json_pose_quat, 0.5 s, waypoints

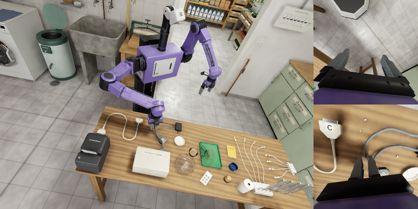R 486 -266 890, 0 0 -100, 27 96 0, 18. L 391 274 965, 0 0 -100, 0 100 0, 94. Base. Camera 980 -683 1790, -54 44 -72, 49 86 16
{"right": {"position": [0.486, -0.266, 0.890], "rotation": [0.001, -0.135, -0.991, 0.001], "gripper": 0.018}, "left": {"position": [0.391, 0.274, 0.965], "rotation": [0.000, 0.000, -1.000, 0.000], "gripper": 0.094}, "base": [0.000, 0.000, 0.000]}

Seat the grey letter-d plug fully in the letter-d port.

{"right": {"position": [0.482, -0.269, 0.853], "rotation": [0.001, -0.154, -0.988, 0.000]}}
